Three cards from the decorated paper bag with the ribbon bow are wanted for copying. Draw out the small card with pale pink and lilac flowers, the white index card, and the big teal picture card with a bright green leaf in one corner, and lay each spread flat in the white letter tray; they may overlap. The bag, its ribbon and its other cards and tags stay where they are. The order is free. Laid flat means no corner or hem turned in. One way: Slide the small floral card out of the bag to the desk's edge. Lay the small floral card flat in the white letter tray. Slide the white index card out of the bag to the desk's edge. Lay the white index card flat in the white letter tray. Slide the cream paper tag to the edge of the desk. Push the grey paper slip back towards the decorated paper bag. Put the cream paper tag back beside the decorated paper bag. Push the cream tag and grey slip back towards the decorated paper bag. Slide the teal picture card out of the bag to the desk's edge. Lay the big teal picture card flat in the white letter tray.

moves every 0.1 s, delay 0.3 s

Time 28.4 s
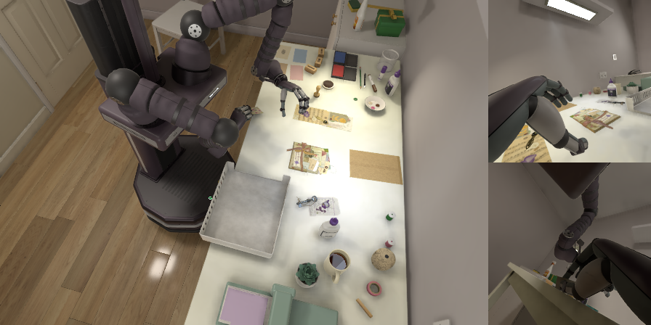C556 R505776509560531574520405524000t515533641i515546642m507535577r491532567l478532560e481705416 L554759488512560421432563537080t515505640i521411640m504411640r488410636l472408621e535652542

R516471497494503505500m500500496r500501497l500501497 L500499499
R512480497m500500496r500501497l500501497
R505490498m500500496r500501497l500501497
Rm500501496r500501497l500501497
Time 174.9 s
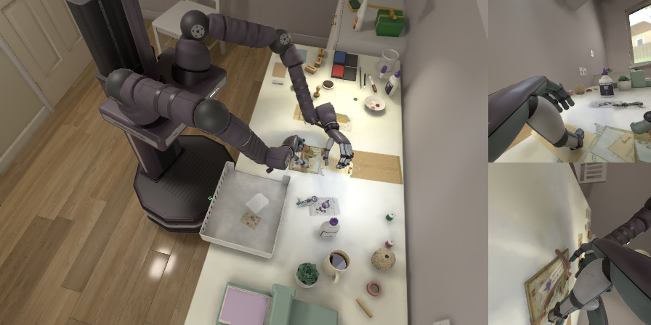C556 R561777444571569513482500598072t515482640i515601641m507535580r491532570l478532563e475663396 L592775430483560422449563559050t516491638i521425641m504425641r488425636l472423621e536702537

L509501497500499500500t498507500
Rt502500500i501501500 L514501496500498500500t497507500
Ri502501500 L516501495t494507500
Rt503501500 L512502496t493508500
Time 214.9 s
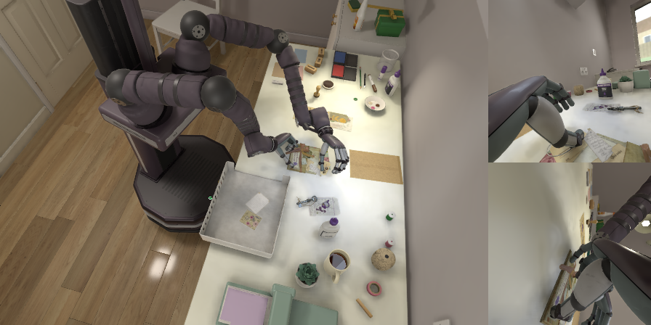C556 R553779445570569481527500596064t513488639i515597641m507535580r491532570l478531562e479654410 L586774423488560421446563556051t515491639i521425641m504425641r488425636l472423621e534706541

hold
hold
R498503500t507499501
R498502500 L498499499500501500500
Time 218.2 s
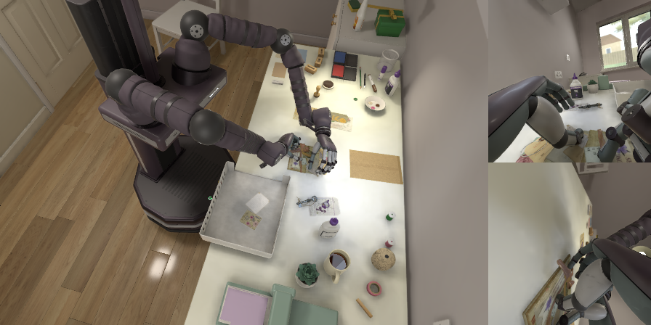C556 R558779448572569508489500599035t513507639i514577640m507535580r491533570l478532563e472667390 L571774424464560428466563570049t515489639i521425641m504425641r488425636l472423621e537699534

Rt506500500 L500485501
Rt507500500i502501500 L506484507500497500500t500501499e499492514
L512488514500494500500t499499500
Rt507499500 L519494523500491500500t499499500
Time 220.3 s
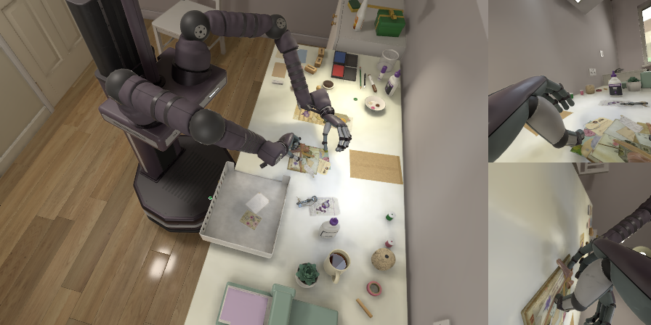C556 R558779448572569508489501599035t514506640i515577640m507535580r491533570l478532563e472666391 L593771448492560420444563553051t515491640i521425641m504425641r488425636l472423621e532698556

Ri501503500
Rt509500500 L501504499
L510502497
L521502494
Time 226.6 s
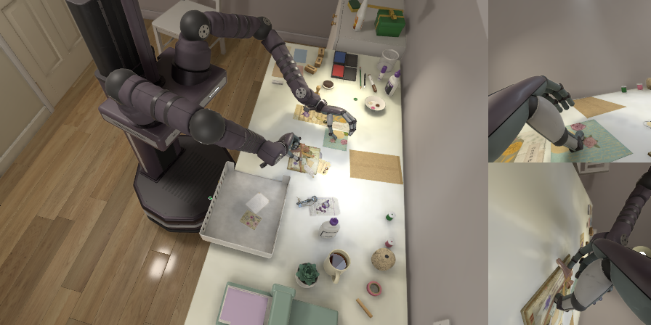C556 R558779448572569507490501599035t515507639i515578641m507535580r491533570l478532563e472666391 L609774469536560428424563515053t515493637i521425641m504425641r488425636l472423621e519711573

Rt509501500
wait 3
R497497500 L484503504501503500500
R498490499 L470503508501506500500
R501486494502504501500i500498499 L458503511500508500500
R505486487504509501500t505501500 L453503512500509500500e471507527
R509489479506514501500t498500500i499501500 L452503512500509500500
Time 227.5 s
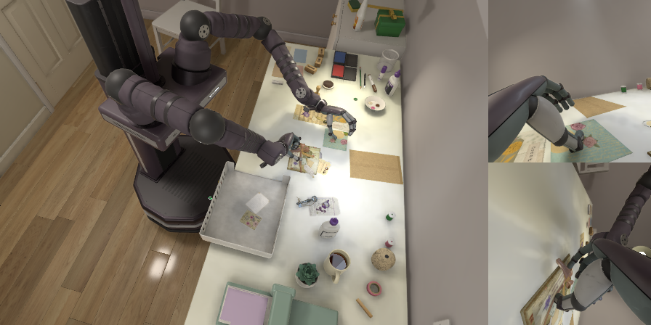C556 R558779448572569507490500599035t516507639i515578641m507535580r491533570l478532563e472666391 L609774469535560428424563515052t514492637i521425641m504425641r488425636l472423621e518711573

R513493473507518502500t493499500 L452503512500509500500
R515495470507520502500t492499500 L452503512500509500500t498509500
R516496469508521502500 L451503512500509500500
R516497469507521502500 L449503512500509500500
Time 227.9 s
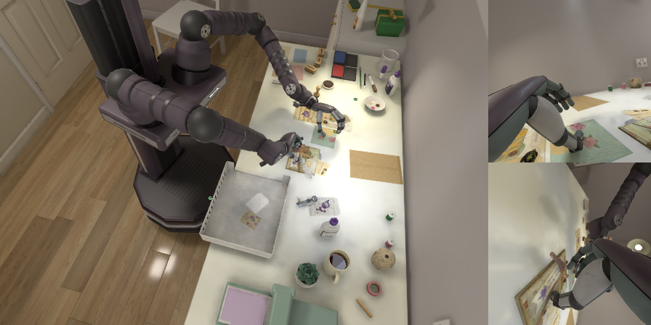C556 R559775445572570504498497600033t523507639i515576640m507535580r491533570l478532563e470663390 L595774473529560426426563522052t514492637i521425641m504425641r488425636l472423621e511711582

R516497469507520502500 L447503512500509500500e476493521
R513500474506517501500 L446503513500509501500e478489520
R510504480505513501500 L444503513499509501500e480486519
R505509489 L444503514499509501500e484481517
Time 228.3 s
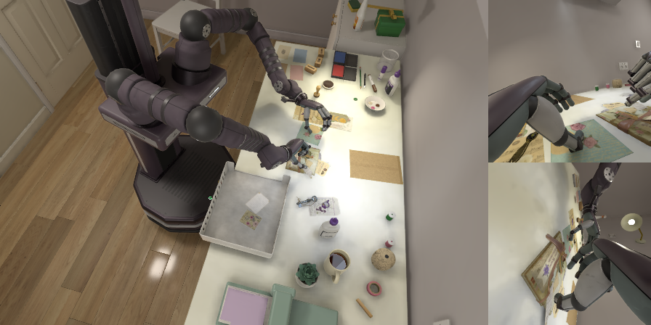C556 R564774434570571494521488597034t515507639i515577641m507535580r491533570l478532563e470662390 L580774477521560423428563530052t514493637i521425641m504425641r488425636l472423621e502710590

R502512495 L443503514499509500500t498508499e487479515
R503509500 L445503516500509500500e489477513
R505505503 L448503518500509500500e491475512
R508501505 L453503522500508501500e493475510
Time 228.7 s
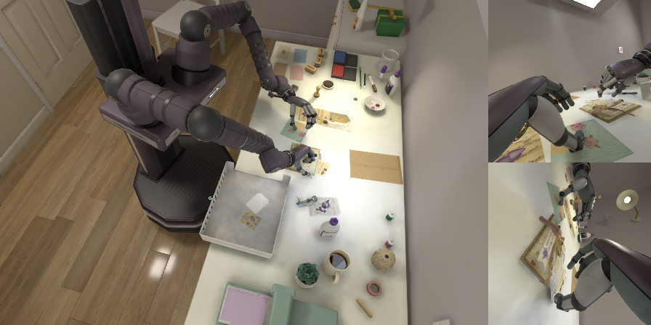C556 R568775427567573487536483592035t515507639i515577641m507535580r491533570l478532563e471663390 L562774481514560421431563536053t514493637i521425641m504425641r488425636l472423621e495705597

R509500506 L458503525500507501500
R509499506 L461503528500506501500t498508500
R508499506 L464503530500506500500
R508499506 L465503531500506500500e495476506
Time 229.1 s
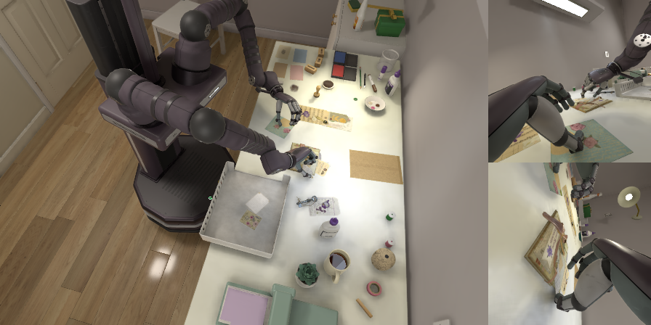C556 R570778427567573487537483591035t515507639i515577641m507535580r491533570l478532563e472666391 L546774487507560421435563543053t515493637i521425641m504425641r488425636l472423621e491697602

R508499506 L465503531500506500500e494480505
R507498506 L467502527e492483505
R506497505 L469502522500503501500e490488505
R501493502 L471502517
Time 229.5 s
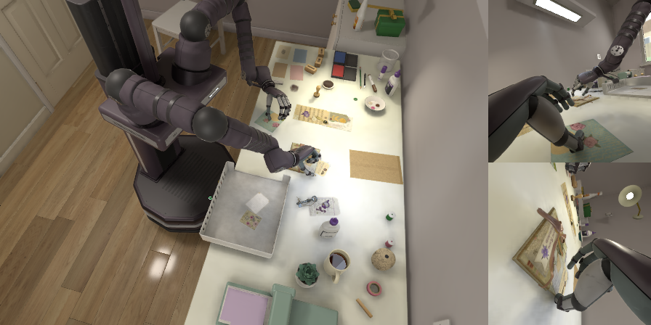C556 R573778429567573487537483591035t515507639i515577641m507535580r491533570l478532563e474667393 L534774496502560420438563547053t515493637i521425641m504425641r488425636l472423621e489689605

R496489499 L473503513
R488485501 L481502508500501500500
R482483507
R478483513 L495502502t497508500
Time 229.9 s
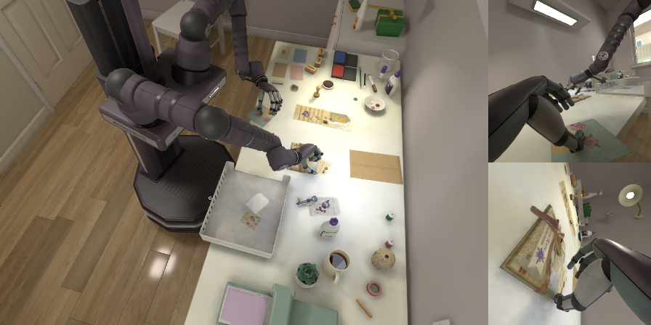C556 R575777431567573487537483591035t515507639i515577641m507535580r491533570l478532563e475667395 L526774504499560420439563549053t515493637i521425641m504425641r488425636l472423621e486683607

R476482516
R475482517
R476483516
R483488511
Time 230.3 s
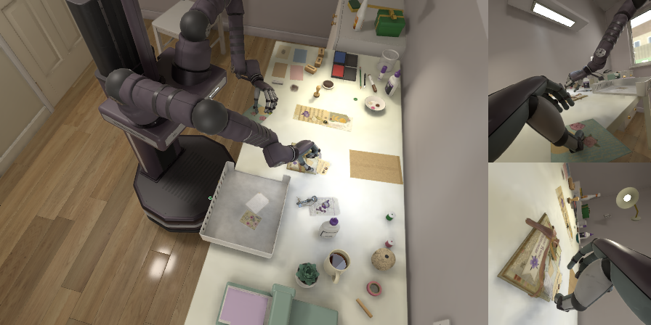C556 R571772433567573487537483591035t515507639i515577641m507535580r491533570l478532563e474660395 L520774506498560420440563549053t515493637i521425641m504425641r488425636l472423621e484682608

L498503501
R496497502
hold
hold
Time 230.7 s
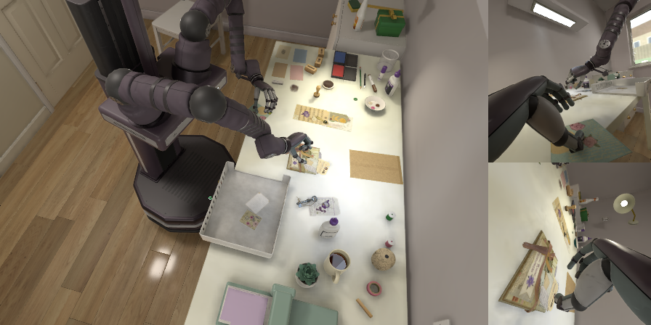C556 R563767438567573487537483591035t515507639i515577641m507535580r491533570l478532563e473652398 L520774506498560420440563549053t515493637i521425641m504425641r488425636l472423621e484682608

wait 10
Lt497508499
hold
hold
hold
hold
hold
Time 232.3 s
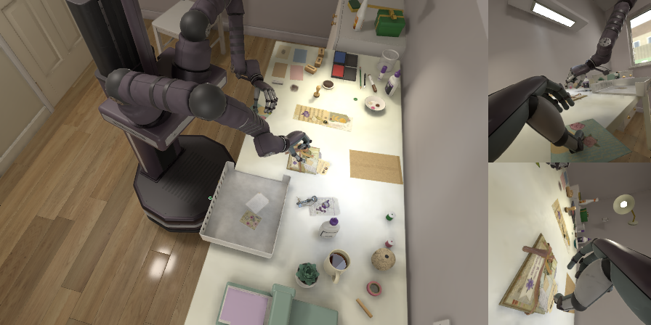C556 R563766439567573487537483591035t515507639i515577641m507535580r491533570l478532563e473651399 L520774506498560420440563549053t516493637i521425641m504425641r488425636l472423621e484682607

Lt497508500
hold
hold
hold
hold
hold
hold
hold
hold
hold
hold
Lt498508500
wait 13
Lt498508500
hold
hold
hold
hold
hold
hold
hold
Lt499508500
hold
hold
Lt498508500
hold
hold
hold
hold
hold
hold
hold
hold
hold
hold
R491489507t500504500i500495500
R482479515501500500500
R472473526505498501500t500504500i500495500
R465475532510495502500i500495500
R460480537514493502500i500495500 Lt497508500
R458483540517491503500t500502500i500496500e482505469
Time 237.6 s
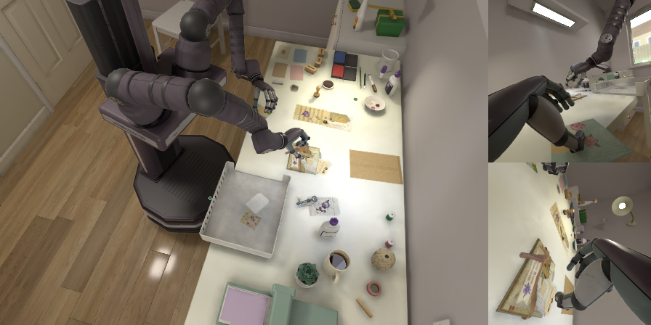C556 R560763442567573487537482591029t515510639i515572641m507535580r491533570l478532563e472648400 L520774506498560420440563549053t516493637i521425641m504425641r488425636l472423621e484682607

R457484542518491503500t500503500e484511470
R457484543518491503500t500503500i500498500e485515471
R457485543518491503500t500504500e487519473
R457487543518490503500t500504500i500498500e490522476
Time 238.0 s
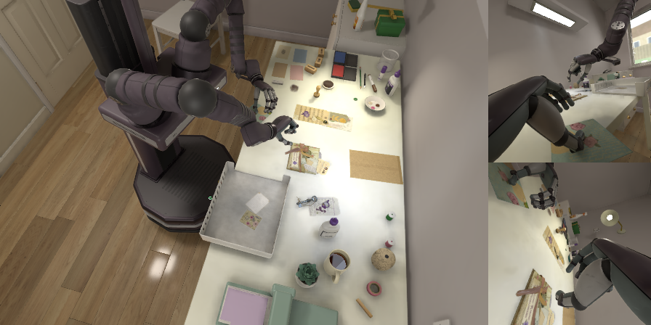C556 R549757453566575501532471590025t515512639i515567641m507535580r491533570l478532563e467644395 L520774506498560420440563549053t516493637i521425641m504425641r488425636l472423621e484682607

R458491542518490503500t500505500e493529478
R459496541519491503500t500506499i501493498m500500499r500500499l500500499
R462502540521493503500t500502500i500499500r500499500l501500500
R464507538522495503500
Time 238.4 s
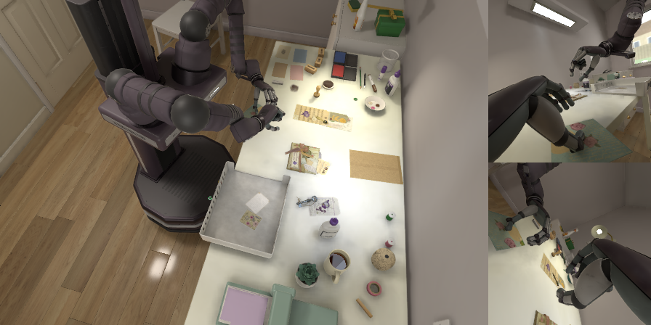C556 R534752471561575525523452585018t515517639i515565641m507535580r491533570l478532563e463649386 L520774506498560420440563549053t516493637i521425641m504425641r488425636l472423621e484682607

R467512537523497504500i500503501
R468516537524497504500l499500500
R468519537524498504500
R468521537524497504500
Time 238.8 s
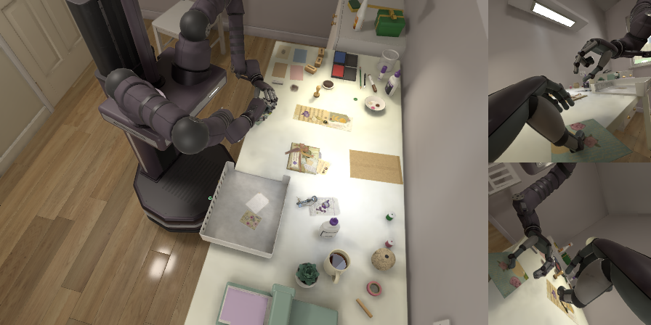C556 R521753485557568546518435573015t515520639i515563640m507535579r491532570l478532563e462663380 L520774506498560420440563549053t516493637i521425641m504425641r488425636l472423621e484682607

R469522535524497504500
R469523530523498504500
R468525518521500502500
R468527504518502500500
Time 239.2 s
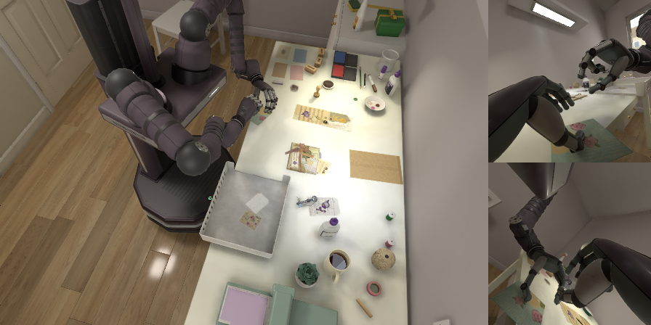C556 R511758499552556565520418554015t515520639i515564641m507535579r491532570l477531563e461687378 L520774506498560420440563549053t516493637i521425641m504425641r488425636l472423621e484682607

R470531489514504497500
R474535479510505496500
R481539480507504496500
R489539487
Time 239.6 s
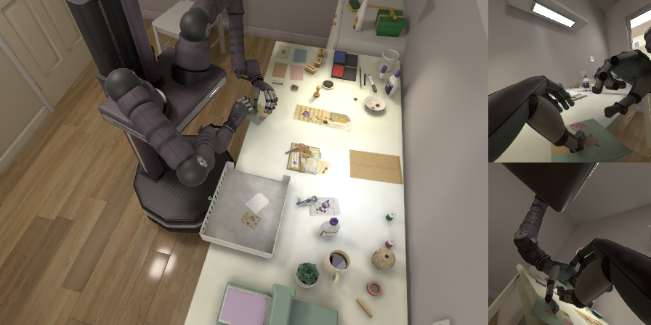C556 R502766505552540576521408534015t515520639i515564641m507535579r491532570l477531563e457709381 L520774506498560420440563549053t516493637i521425641m504425641r488425636l472423621e484682607

R495528495m500500501
R498515498501500499500
hold
hold
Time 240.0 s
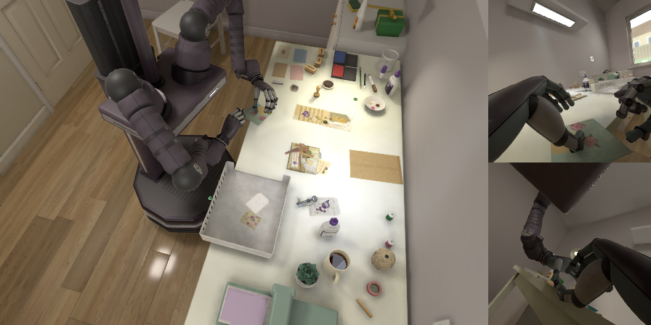C556 R496776500556532576519405526015t515520639i515564641m507535579r491532570l477531563e451720383 L520774506498560420440563549053t515493637i521425641m504425641r488425636l472423621e484682607

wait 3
R500500500
hold
hold
R500500499
hold
hold
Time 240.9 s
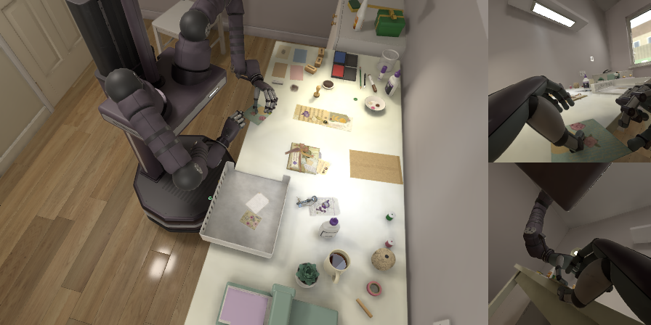C556 R496780499556531576518405525015t515520639i515564641m507535580r491532570l477531563e451723385 L520774506498560420440563549053t515493637i521425641m504425641r488425636l472423621e484682607

hold
hold
hold
R499499500
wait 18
R506500508500501500500
R513500516500503500500
R518500523500504500500
R518501523500504500500t500505500i500495500 L498501501
R513499517500503500500 L499493501
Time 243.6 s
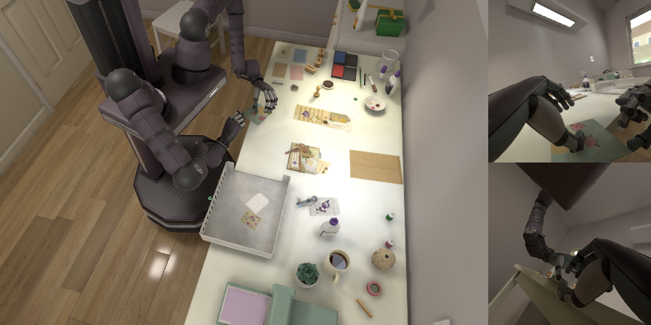C556 R496781500557531576518405525015t515520639i515564641m507535580r491532570l477531563e451723385 L520774506498560420440563549053t515493637i521425641m504425641r488425636l472423621e484682607

R507498509t500505500i500495500 L501484501
R502496503t500504500i500495500 L509477502500499500500t497509500
Rt500504500i500495500 L518474502500498500500t500497501e498482500
R499497500t500504500i500495500 L529476504500496500500t501492502e501483499
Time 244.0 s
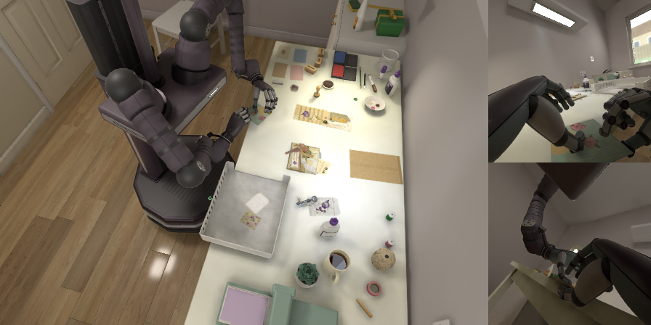C556 R503781507560531574519405524010t515523639i515561641m507535580r491532570l477531563e452727390 L520774506498560420440563549055t515495637i521425641m504425641r488425636l472423621e484681608

R499497499t500504500i500495500 L535477504499495500500t502491502e502486499
R499497499t500504500i500495500 L540478505500495499500t502493501
R500496499t500504500i500495500 L541477505500494499500
R499496500t500504500i500494500 L542478505500494499500
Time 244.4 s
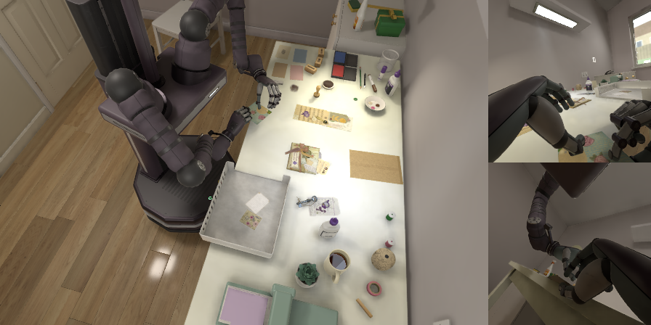C556 R503780508560531574520405524002t515528640i515555641m507535580r491532570l477531563e452727391 L525767507499561420439562548057t513497638i521425641m504425641r488425636l472423621e484675608

Rt500504500i500494500 L541478505500494500500
R499497500t500504500i500494500 L541478505500494500500
R500497500t499505500i500494499 L541478505500494500500e508490495
Rt500507500 L541478505500494500500e506493496
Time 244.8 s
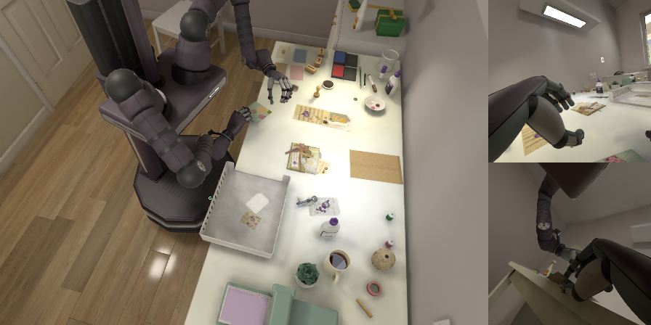C556 R503779507560531574520405524000t515533640i515549641m507535580r491532570l477531563e452727390 L539760509504560420436563544050t515490639i521425641m504425641r488425636l472423621e487670606

R499496500t500504499i501495498 L541477505500495499500
R499487500499500500500t501509497i502489496m500500498r500501499l500500499 L541477505500495499500
R500476499499500501500t501513495i503485493m500500496r500500496l500501497 L539478505500495499500
R504468498497501502500t501516495i503483492m500500496r500500496 L527484503500496500500
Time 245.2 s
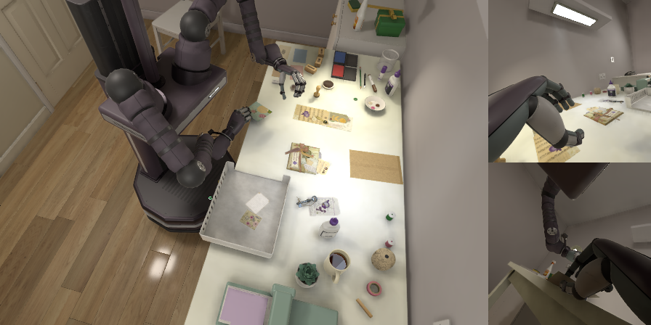C556 R504778508560531574520405524000t515533641i515547642m507535580r491532570l477531563e452727390 L553753510509560421433563540050t515490639i521425641m504425641r488425636l472423621e490666605

R508466497496502503500m500500496r500500496l500501497 L514491502500497500500
R513466497495503504500m500500496r500501496l500501497
R516469497494503505500m500500496l500501497
R512478497m500500496r500501497l500501497 L499499500
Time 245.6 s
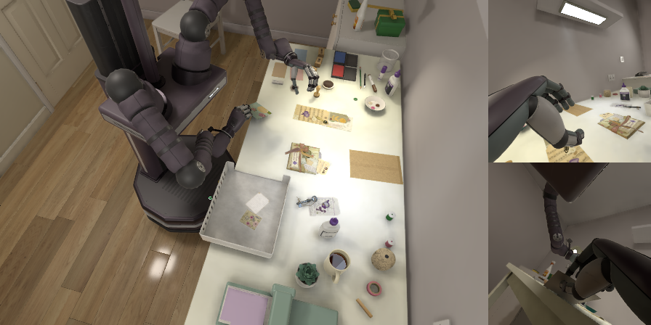C556 R504773507560533573521405525000t515533641i515545642m507535577r491532567l477532560e453723387 L566746511513560421431563537050t515490639i521425641m504425641r488425636l472423621e492663603

Rm500500496r500501497l500501497
Rm500500496r500501497l500501497
R500499500m500500496r500501497l500501497
Rm500501497r500501498
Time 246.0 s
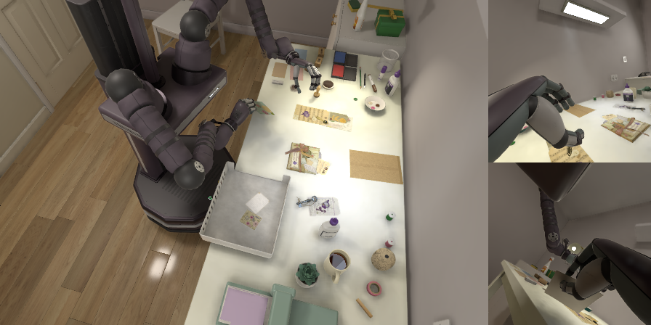C556 R509763506560540569526408530000t514533641i515545642m507536572r491533563l477534556e453716382 L568745512514560421431563536050t515490639i521425641m504425641r488425636l472423621e493663602

Rm500501497r500502498l500501499
Rm500501498
hold
hold
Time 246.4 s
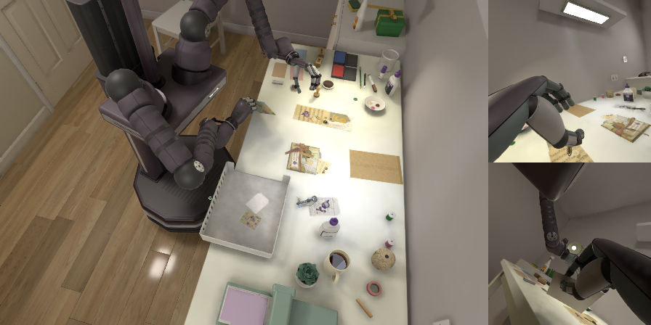C556 R509762506560541569527409531000t514533641i515545642m507536567r491535559l477535553e454715382 L568745512514560421431563536050t515490639i521425641m504425641r488425636l472423621e493663602

hold
hold
hold
hold
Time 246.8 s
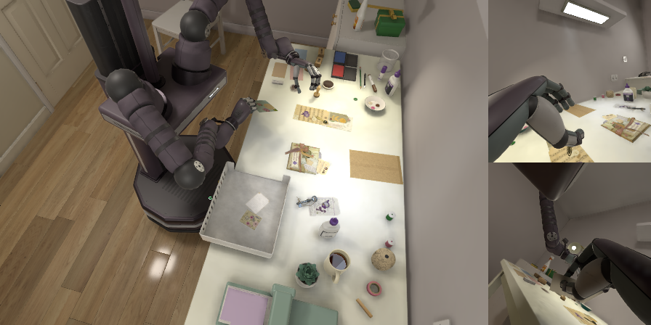C556 R510762506560541569527409531000t514534641i515544642m507538566r491536558l477536552e454715382 L568745512514560421431563536050t515490639i521425641m504425641r488425636l472423621e493663602

hold
hold
hold
hold
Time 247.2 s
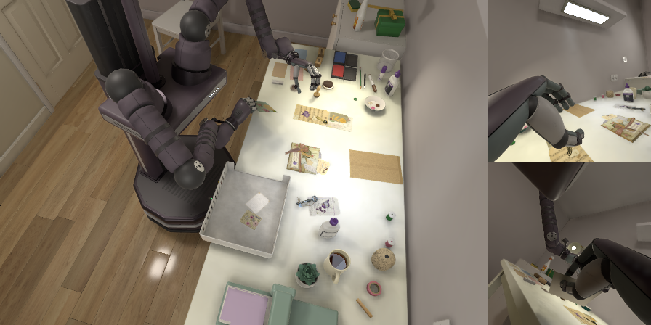C556 R510762506560541569527409531000t514534641i515544642m507538566r491536558l477536552e454715382 L568745512514560421431563536050t515490639i521425641m504425641r488425636l472423621e493663602

R513489489497501502500
R527479478495503504500
R538470469493504506500
R539469465493504507500
R535470461492504507500
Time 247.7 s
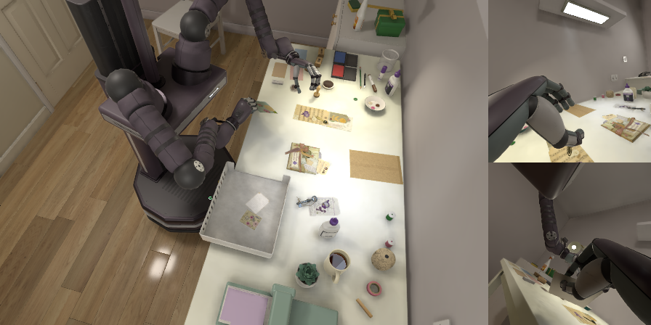C556 R511761504560542568528409532000t514534641i515545642m507538566r491536558l477536552e454714381 L568745512514560421431563536050t515490639i521425641m504425641r488425636l472423621e493663602

R528472458493505506500
R518476455494508505500
R508480452496512504500
R498484448498515503500
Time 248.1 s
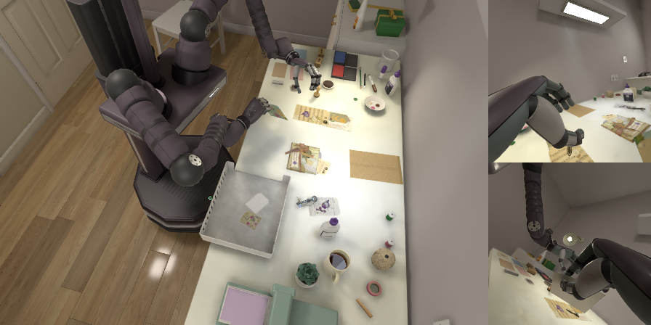C556 R524752492560552561537415537000t514534640i515545642m507538566r491536558l477536552e455698375 L568745512514560421431563536050t515490639i521425641m504425641r488425636l472423621e493663602

R492487445499516502500
R487489442499517502500
R485490441498517502500
R484491441498517502500
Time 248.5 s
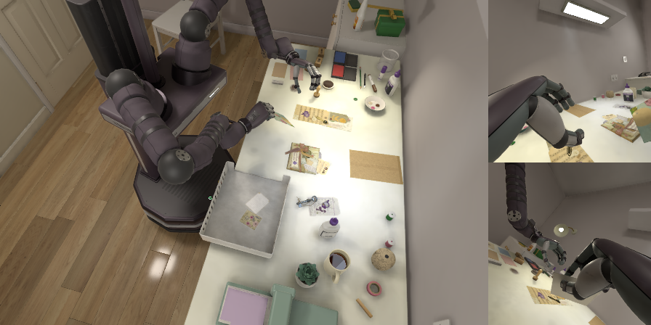C556 R527746475564558551546418535000t514534640i515545642m507538566r491536558l477536552e450683369 L568745512514560421431563536050t515490639i521425641m504425641r488425636l472423621e493663602

R484492441498517501500
R485495442499516501500
R485498442499516502500e461485487
R486501441499515502500e459488488
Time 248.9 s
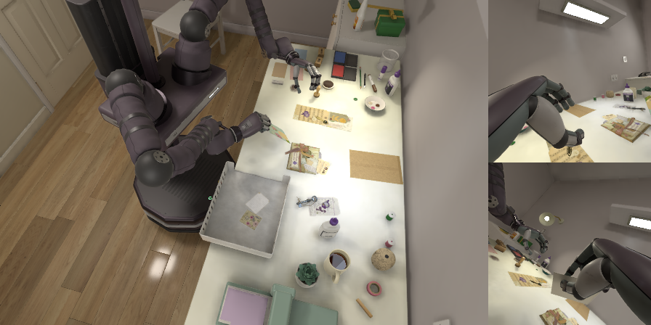C556 R522743456571560537554420527000t514534640i515545642m507538566r491536558l477536552e437675362 L568745512514560421431563536050t515490639i521425641m504425641r488425636l472423621e493663602

R487505440499514502500e459489489
R488509440499513502500e463492492
R489513440500512502500e467494494
R489515441500512501500e470497495
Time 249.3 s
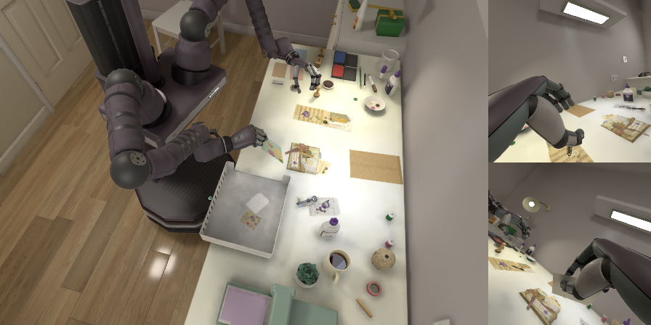C556 R517743436575562523559422518000t514534640i515545642m507538566r491536558l477536552e424669357 L568745512514560421431563536050t515490639i521425641m504425641r488425636l472423621e493663602

R490518445500511501500e474502496
R492521454499510501500e478509496
R494525466499508501500e487516497
R496529479500506501500e494525498
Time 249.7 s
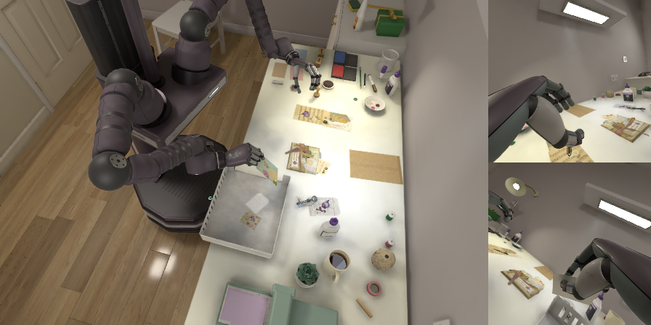C556 R514747416576564512563423510000t514534640i515545642m507538566r491536558l477536552e412667355 L568745511514560421431563536050t515490639i521425641m504425641r488425636l472423621e493663602

R496530489500504500500
R494528495500503501500
R491525499
R488520502500501502500
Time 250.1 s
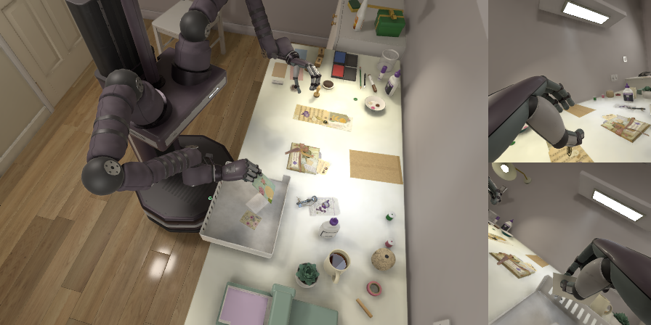C556 R512756404576565505564424505000t514534640i515545642m507538566r491536558l477536552e407671354 L568745512514560422431563536050t515490639i521425641m504425641r488425636l472423621e493663602

R486518504500501502500
R486516503499500504500
R486516503499500506500
R489514503499500508500t502508497i502492495m500499502r500499502l500499502
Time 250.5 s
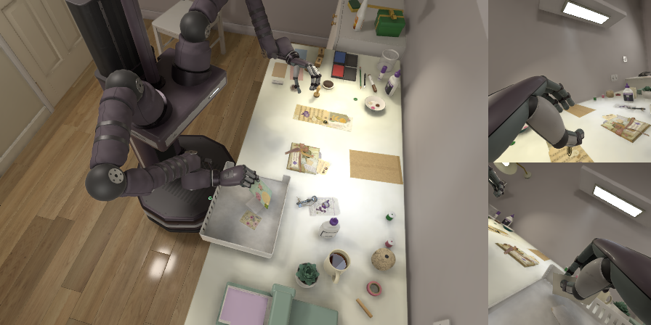C556 R509764404575566504566425503000t514534640i515545642m507538566r491536558l477536552e406679354 L568745511514560422431563536050t515490639i521425641m504425641r488425636l472423621e492663602

R492512503500500509500t501496499i500507498m500499505r500498506l500498505
R495509502500500508500t501488500i500516499m500496510r500495509l501496508
R497507501500500508500t500486500i499517499m499498511r500497509l501497507
R498505501499500507500t500490500r500499506l500499505
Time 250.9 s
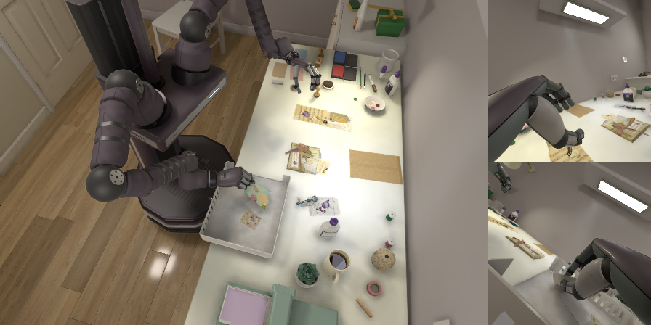C556 R505769405571570503570429504000t514535640i516546642m507537567r491535559l477535554e406680354 L568745511514560422431563536050t515490639i521425641m504425641r488425636l472423621e492663602

R499504501499500507500t500497500i500503500m500501504
R499504501499500507500
R499504500499500507500r500500501
hold
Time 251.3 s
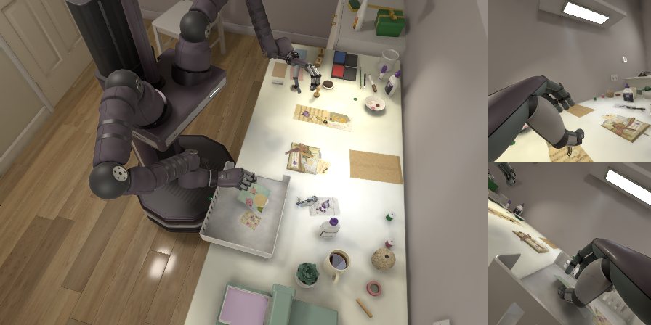C556 R504772405564576503576436504013t515521640i515563640m506534579r491532569l478532562e409677354 L568745511514560422431563536050t515490639i521425641m504425641r488425636l472423621e492663602

hold
R499499500500500501500
hold
hold
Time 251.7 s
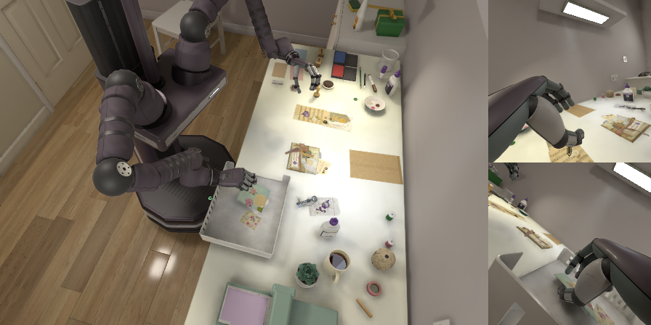C556 R503774405559581502581441504012t515521640i515562641m507535580r491532570l478532562e413674355 L568745511514560422431563536050t515490639i521425641m504425641r488425636l472423621e492663602

hold
R494499501500500503500
R489499501500500507500
R485499502499500510500
R483498502499500511500
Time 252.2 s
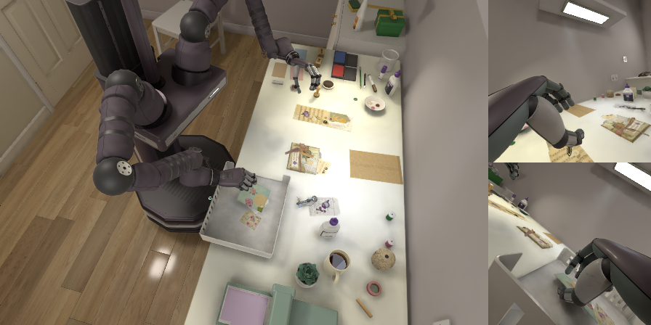C556 R503774405558581502581441504012t515521640i515562641m507535580r491532570l478532562e413673355 L568745511514560422431563536050t515490639i521425641m504425641r488425636l472423621e492663602

R483498502499500511500
R483495502499500510500
R488485501500500505500
R493473501500501499500
